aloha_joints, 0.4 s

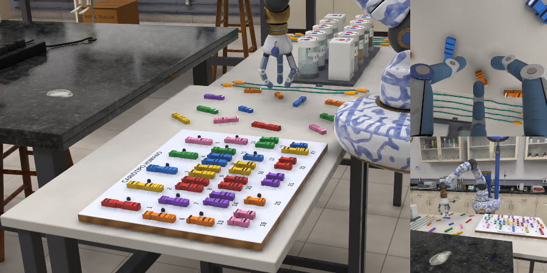R joints 4 45 -39 98 35 50 -41, 470 -261 919, -1 -1 -100, 95 -30 -1, 41, tips 0 -29 147, 24 14 147, -25 14 147. Torso joints 579. Base. Camera -128 1631 1506, 38 -85 -35, -92 -39 -5
[0.074, 0.791, -0.686, 1.708, 0.612, 0.875, -0.714, 0.29, 0.000, -0.029, 0.147, 0.024, 0.014, 0.147, -0.025, 0.014, 0.147, 0.579, 0.000, 0.000, 0.000]

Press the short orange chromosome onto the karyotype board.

[0.198, 0.938, -0.696, 1.505, 0.670, 0.945, -0.676, 0.29, 0.000, -0.029, 0.147, 0.025, 0.014, 0.146, -0.024, 0.014, 0.147, 0.579, 0.000, 0.000, 0.000]
